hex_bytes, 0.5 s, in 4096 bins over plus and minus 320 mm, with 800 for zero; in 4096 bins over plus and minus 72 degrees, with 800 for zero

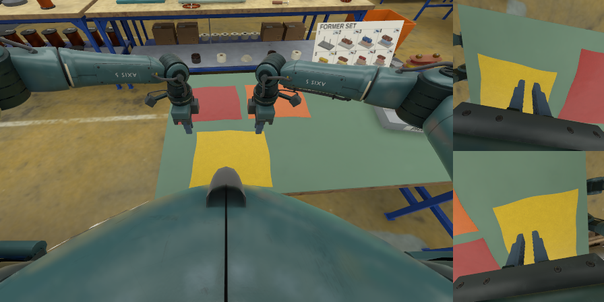R 110 441 405, 0 100 1, 1 1 -100, 16. L -128 441 405, 1 100 1, -1 -1 100, 16. Base. Head 0 55. Camera 1419, 0 82 57, 100 0 0

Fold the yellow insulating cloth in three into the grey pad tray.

8457D98CA8008008008747BE8268CB8008008008748007FE800800800
